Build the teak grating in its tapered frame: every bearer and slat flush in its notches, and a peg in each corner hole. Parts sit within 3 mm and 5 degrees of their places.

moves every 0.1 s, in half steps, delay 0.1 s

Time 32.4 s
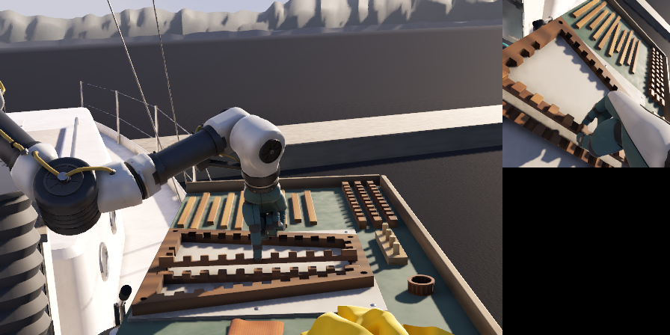C512 R498602528500597477504523597003t515535624i515561625m507545563r490543556l478541551e424562494

R499500504506498501500
R500500500516498499500
R499498494528500498500
R496498491536500499500
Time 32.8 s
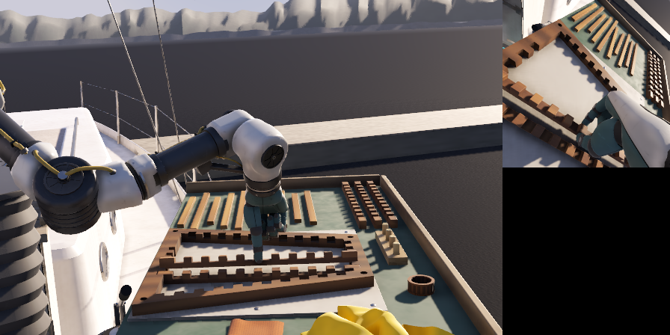C512 R498603528500599487503513599004t515534624i516560625m507545563r490543556l478541551e424560491

R496500491535500499500
R498504492528500498500
R499506496
R498508498
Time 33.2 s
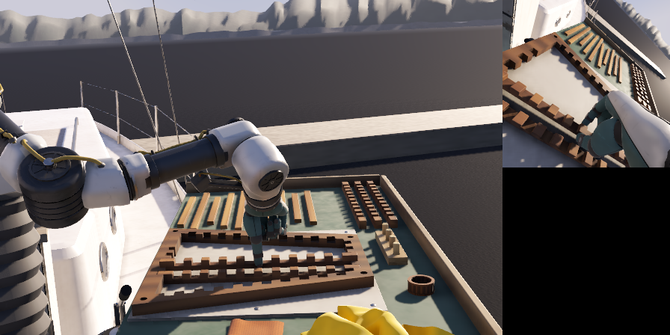C512 R498604527501600505503495600004t515534624i516560625m507545563r490543556l478541551e422555485

R496510501
R496510501
hold
hold
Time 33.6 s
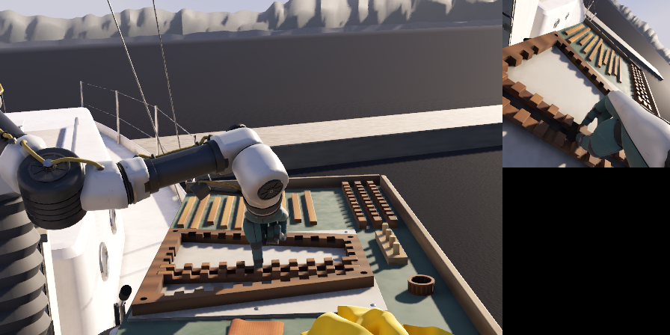C512 R498606527501600505503495600003t515534624i516560625m507545563r490543556l478541551e422556485

hold
R498498500t501507498i501492498
Rt500502499i500497499
Rt500499500i500501500
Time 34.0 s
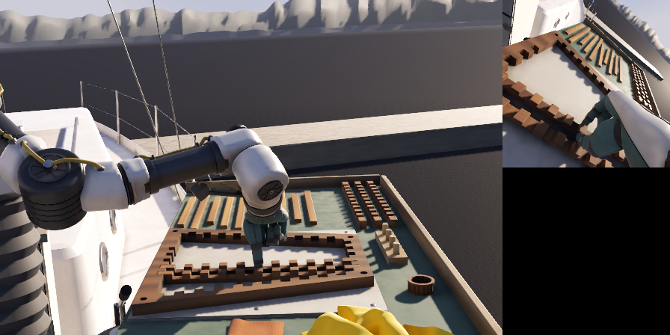C512 R498606527501600505503495600004t515534624i515561625m507545563r490543556l478541551e422557485

R498496500t500496500i500503500
R498494500
R498492500
R496478501i500500499
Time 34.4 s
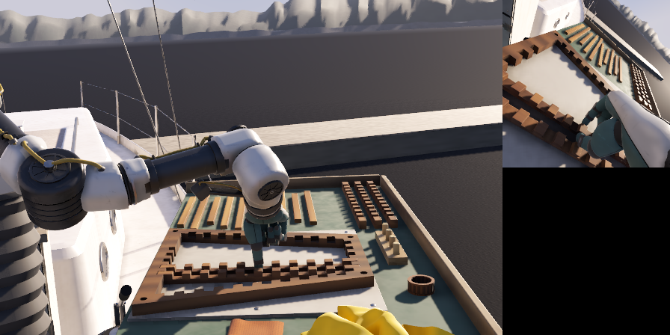C512 R498606527500600505503495600006t515533624i515564625m507545563r490543556l478541551e422556485

R498460502500502500500t500496501i500499500
R513440512500514500500t500496501m500500501
R529432525500528500500t500498500i500501500m500499505r500498504l500500503
R551450539498546500500m500499504l500499503
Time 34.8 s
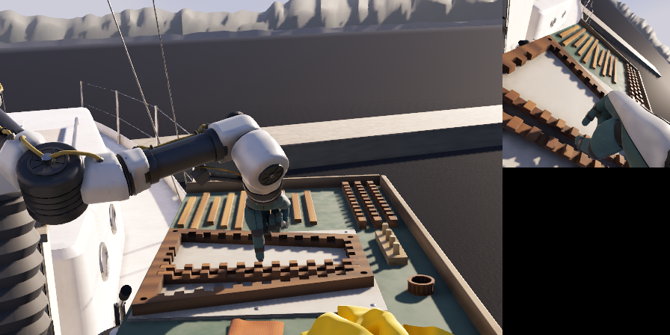C512 R501597529501600505512495599010t515529625i515563625m507545564r490543556l478541551e423553484

R564476546498556500500m499499507r500498507l501498506
R570494545500564500500r500500504l500499504
R571498539500566500500r500500503l500500503
R569498531498568500500m500501503r500500502l500500502
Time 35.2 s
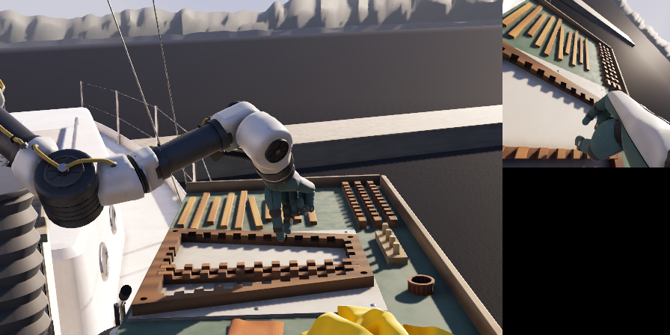C512 R514594536501600504549496587010t515529624i516565625m506544570r490541563l478540557e427560495

R567496527498566498500m500500502
R564496522498566498500m500500502r500500502
R558498517498566498500m500500502l501500501
R553498510498566500500m500500502r500500502
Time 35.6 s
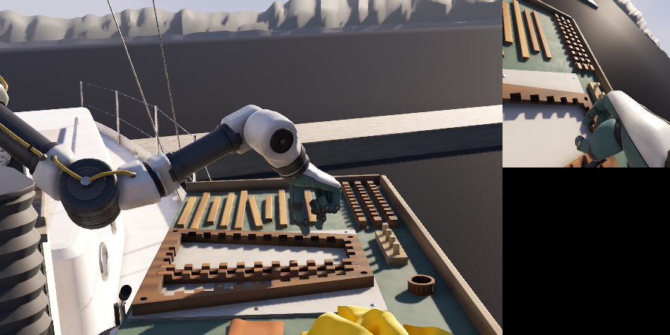C512 R527594541502600502581497558010t515529624i516565625m506544573r490541565l478540558e430565510

R548498507498566500500r500499501
R543498502498566500500l500499501
R537498501498566498500
R530498498498568500500
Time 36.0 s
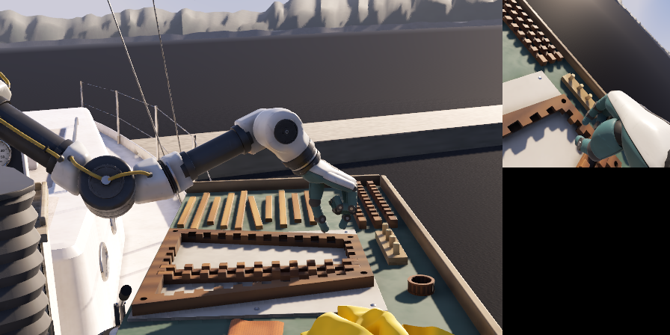C512 R536594541502600501598498518010t515529624i516565625m506544574r490540566l479539560e434565525

R524498495498566500500
R517498495498566500500
R511498494498564500500
R504498497498556500500
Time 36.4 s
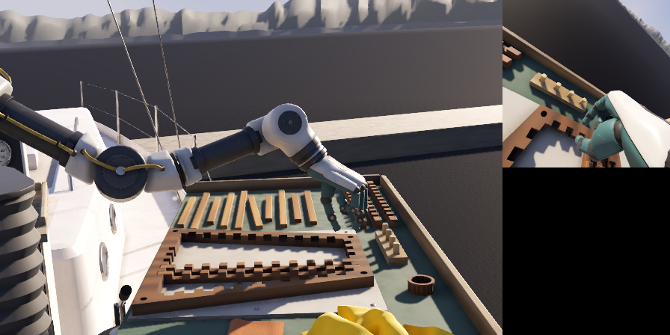C512 R540594540502600500597498475010t515529624i516565625m506544574r490540566l479539560e437562536

R500498498498542500500
R498496498500524500500
R496496499500510500500
R496496499
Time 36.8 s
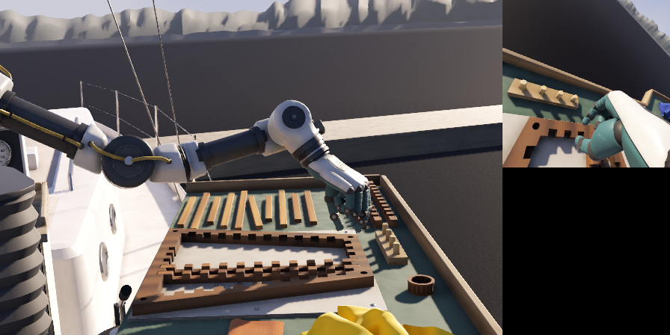C512 R541594540501600500590499456010t515529624i516565625m506544574r490540566l479539560e438559541

hold
hold
B501499504
B505498515
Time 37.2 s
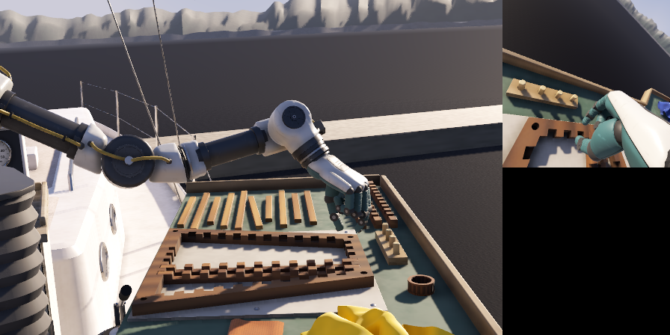C512 R541594540501600499590499456010t515529624i516565625m506544574r490540566l479539560e439559541

B511496531
B517493547
B522491559
B525490568
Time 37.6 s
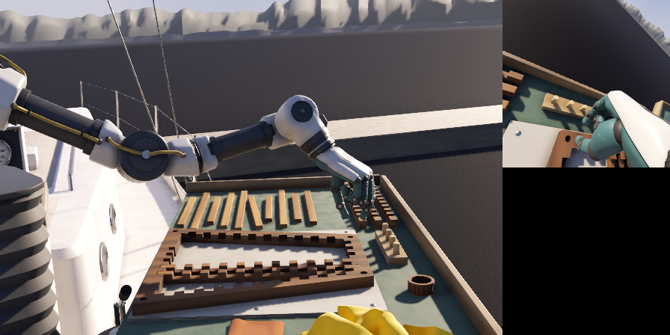C512 R549594566502600500595498468010t515529624i516565625m506544574r490540566l479539560e448559555

B526490572
B526491572
B524492567
B521492559
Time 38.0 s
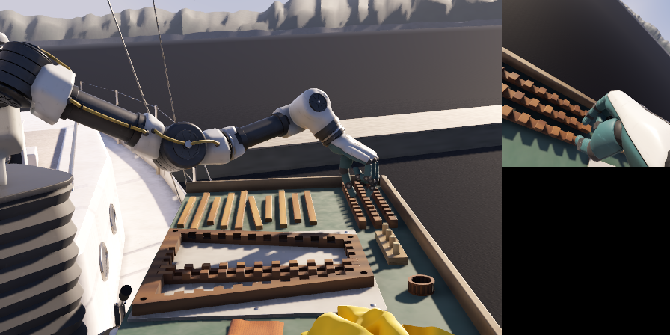C512 R557594613501600500599499488010t515529624i516565625m506544574r490540566l479539560e459559581

B515494545
B510496529
B504498513
hold
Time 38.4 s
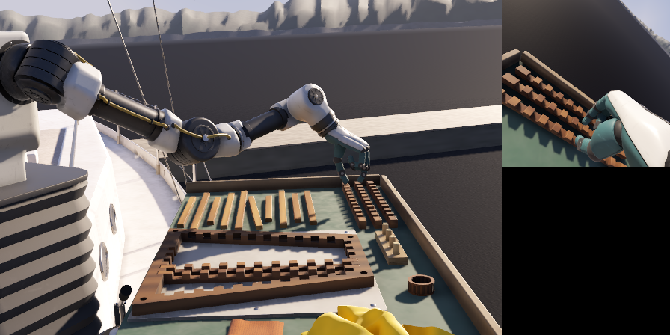C512 R557594634501600500600499497010t515529624i516565625m506544574r490540566l479539560e463559593

hold
hold
hold
hold
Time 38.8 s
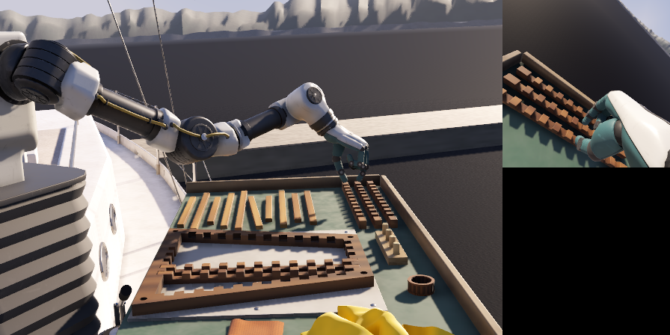C512 R556594633502600500600498497010t515529624i516565625m506544574r490540566l479539560e463559593

hold
hold
hold
R495522497
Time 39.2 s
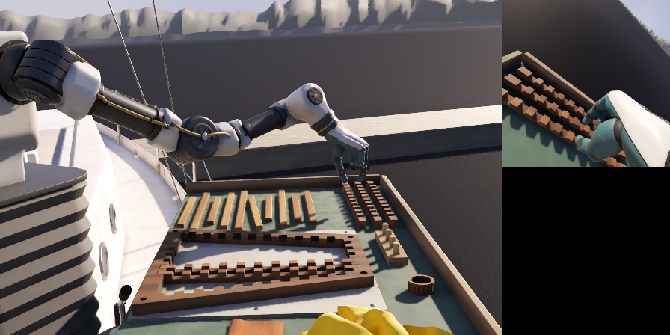C512 R557594634501600500600499497010t515529624i516565625m506544574r490540566l479539560e463559593

R495548495
R493562495
R495550497
R494534499
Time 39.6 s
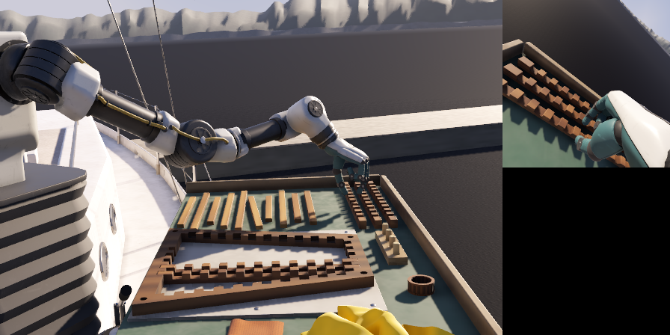C512 R556604633501600500600499497010t515529624i516565625m506544574r490540566l479539560e461561592

R494518499
R494506499
hold
hold
